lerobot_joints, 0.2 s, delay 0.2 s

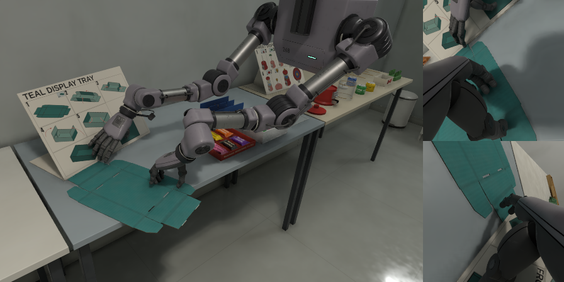R joints 42 -1 51 6 -55 -49, 717 -266 781, 19 -35 -92, 77 63 -8, 96, tips 18 -38 106, 29 132 105, 5 133 105, -19 133 102, -45 125 82. L joints 38 -18 58 16 -74 -56, 626 14 776, 2 1 -100, -45 89 -1, 57, tips 14 -16 123, 24 -89 125, 5 -87 125, -14 -87 121, -36 -87 110. Torso joints 409. Base. Camera 997 718 1378, -52 -70 -49, -82 57 6
{"right_j1.pos": 41.8, "right_j2.pos": -0.9, "right_j3.pos": 51.0, "right_j4.pos": 5.6, "right_j5.pos": -54.9, "right_j6.pos": -49.1, "right_grip.pos": 100, "right_thumb_x.pos": 18.3, "right_thumb_y.pos": -38.4, "right_thumb_z.pos": 106.2, "right_index_x.pos": 29.0, "right_index_y.pos": 132.3, "right_index_z.pos": 104.5, "right_middle_x.pos": 5.0, "right_middle_y.pos": 133.3, "right_middle_z.pos": 105.0, "right_ring_x.pos": -19.0, "right_ring_y.pos": 133.1, "right_ring_z.pos": 101.5, "right_little_x.pos": -45.0, "right_little_y.pos": 125.1, "right_little_z.pos": 81.6, "left_j1.pos": 38.0, "left_j2.pos": -18.0, "left_j3.pos": 57.6, "left_j4.pos": 15.6, "left_j5.pos": -73.9, "left_j6.pos": -56.3, "left_grip.pos": 59, "left_thumb_x.pos": 13.8, "left_thumb_y.pos": -16.4, "left_thumb_z.pos": 123.1, "left_index_x.pos": 24.4, "left_index_y.pos": -89.4, "left_index_z.pos": 124.9, "left_middle_x.pos": 5.0, "left_middle_y.pos": -86.7, "left_middle_z.pos": 124.6, "left_ring_x.pos": -14.4, "left_ring_y.pos": -87.1, "left_ring_z.pos": 121.4, "left_little_x.pos": -36.5, "left_little_y.pos": -87.2, "left_little_z.pos": 109.7, "t1.pos": 408.5, "forward.pos": 0.0, "left.pos": 0.0, "turn_left.pos": 0.0}

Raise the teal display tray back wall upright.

{"right_j1.pos": 39.8, "right_j2.pos": 1.1, "right_j3.pos": 53.4, "right_j4.pos": 11.1, "right_j5.pos": -54.9, "right_j6.pos": -53.7, "right_grip.pos": 100, "right_thumb_x.pos": 5.3, "right_thumb_y.pos": -36.4, "right_thumb_z.pos": 106.2, "right_index_x.pos": 28.5, "right_index_y.pos": 132.0, "right_index_z.pos": 105.1, "right_middle_x.pos": 5.0, "right_middle_y.pos": 133.2, "right_middle_z.pos": 105.0, "right_ring_x.pos": -19.4, "right_ring_y.pos": 132.6, "right_ring_z.pos": 102.2, "right_little_x.pos": -45.0, "right_little_y.pos": 125.2, "right_little_z.pos": 82.0, "left_j1.pos": 35.1, "left_j2.pos": -17.2, "left_j3.pos": 57.7, "left_j4.pos": 17.5, "left_j5.pos": -72.2, "left_j6.pos": -58.0, "left_grip.pos": 66, "left_thumb_x.pos": 15.4, "left_thumb_y.pos": -8.0, "left_thumb_z.pos": 124.2, "left_index_x.pos": 24.0, "left_index_y.pos": -86.3, "left_index_z.pos": 125.2, "left_middle_x.pos": 5.0, "left_middle_y.pos": -86.0, "left_middle_z.pos": 125.1, "left_ring_x.pos": -14.2, "left_ring_y.pos": -86.5, "left_ring_z.pos": 121.4, "left_little_x.pos": -36.6, "left_little_y.pos": -86.6, "left_little_z.pos": 109.5, "t1.pos": 406.5, "forward.pos": 0.0, "left.pos": 0.0, "turn_left.pos": 0.0}
